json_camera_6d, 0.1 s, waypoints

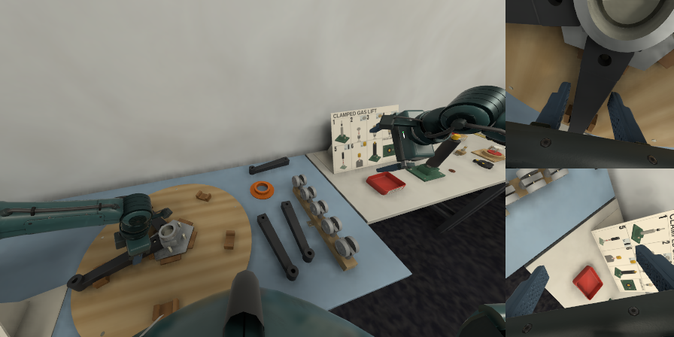R 366 -56 489, -2 20 98, -3 -98 20, 110. L -362 256 518, -39 76 52, 58 65 -50, 48. Base. Camera 579, 0 -77 -64
{"right": {"position": [0.366, -0.056, 0.489], "rotation": [-0.999, 0.020, -0.028, -0.025, -0.979, 0.200], "gripper": 0.110}, "left": {"position": [-0.362, 0.256, 0.518], "rotation": [0.718, -0.106, 0.688, 0.576, 0.645, -0.502], "gripper": 0.048}, "base": [0.000, 0.000, 0.000]}

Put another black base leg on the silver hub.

{"right": {"position": [0.366, -0.056, 0.489], "rotation": [-0.999, 0.020, -0.030, -0.025, -0.978, 0.208], "gripper": 0.110}, "left": {"position": [-0.358, 0.252, 0.513], "rotation": [0.720, -0.106, 0.685, 0.575, 0.643, -0.505], "gripper": 0.048}, "base": [0.000, 0.000, 0.001]}
